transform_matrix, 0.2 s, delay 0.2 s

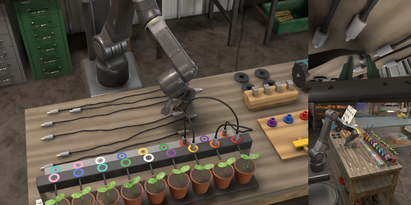R 434 220 19, -43 42 -80, -70 -72 0, 26. Base. Camera 1504 -178 1056, -71 18 -68, 26 97 -1
matrix: 0.577 -0.696 -0.427 0.434 -0.559 -0.718 0.416 0.220 -0.596 -0.001 -0.803 0.019; gripper: 0.026
base: 0.000 0.000 0.000

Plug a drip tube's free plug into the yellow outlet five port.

matrix: 0.577 -0.696 -0.427 0.434 -0.559 -0.718 0.415 0.220 -0.596 -0.001 -0.803 0.019; gripper: 0.000
